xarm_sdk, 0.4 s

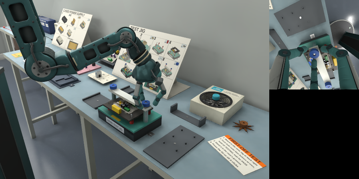R 438 88 134, 0 0 -100, -100 9 0, 46, tips 0 -31 152, 27 15 153, -27 16 152. Base. Camera 427 -644 567, -4 88 -46, 100 4 -1
arm.set_servo_cartesian([437.8, 87.8, 133.9, -179.8, 0.0, -95.3])
arm.set_gripper_position(262)
arm.move_thumb(0.0, -31.3, 152.1)
arm.move_index(26.7, 15.4, 152.5)
arm.move_middle(-27.0, 15.6, 152.0)
base.move(0.0, 0.0, 0.0)

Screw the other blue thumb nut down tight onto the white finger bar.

arm.set_servo_cartesian([437.8, 88.0, 134.6, -179.8, 0.0, -95.3])
arm.set_gripper_position(114)
arm.move_thumb(0.0, -20.6, 152.2)
arm.move_index(16.3, 9.3, 151.7)
arm.move_middle(-14.5, 8.0, 152.2)
